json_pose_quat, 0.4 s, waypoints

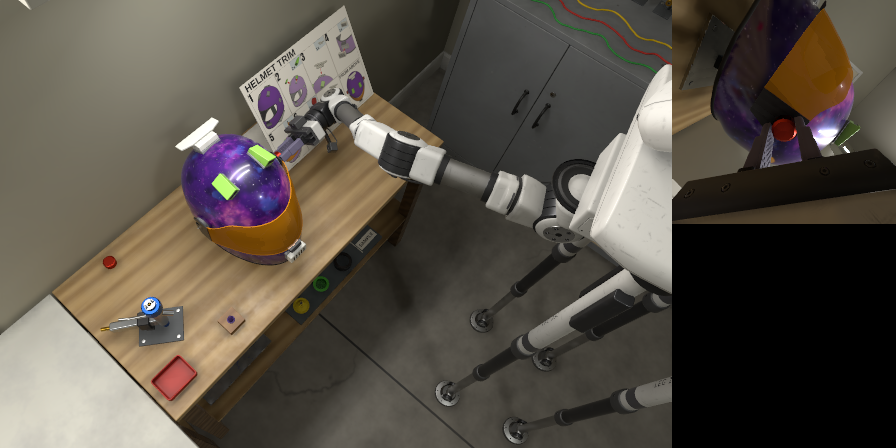R 899 93 932, 16 99 -5, -74 15 65, 30. Base. Camera 438 711 2083, 18 -41 -89, -86 -51 5
{"arm": {"position": [0.899, 0.093, 0.932], "rotation": [0.336, -0.249, 0.681, 0.601], "gripper": 0.030}, "base": [0.000, 0.000, 0.000]}

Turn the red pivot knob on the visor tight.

{"arm": {"position": [0.899, 0.092, 0.932], "rotation": [0.056, 0.067, 0.724, 0.685], "gripper": 0.001}}
